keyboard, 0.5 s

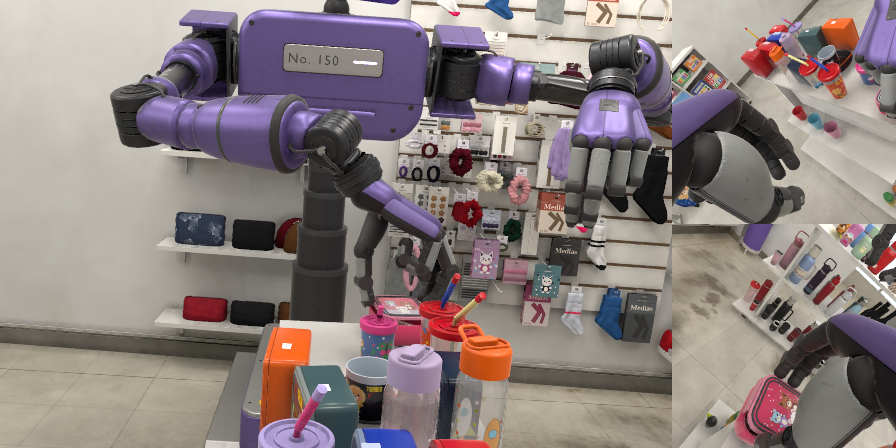R 147 383 1235, 0 100 0, 99 0 17, 90, tips 26 24 218, 42 139 220, 11 140 219, -17 76 98, -39 73 89. L 482 199 1242, 0 100 0, 34 0 94, 25, tips 26 -56 218, 41 -107 219, 11 -107 219, -17 -70 116, -38 -68 104. Camera 455, 1 20 98, 100 -7 0

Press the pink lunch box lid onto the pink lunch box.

R> f9 x15 L> x1
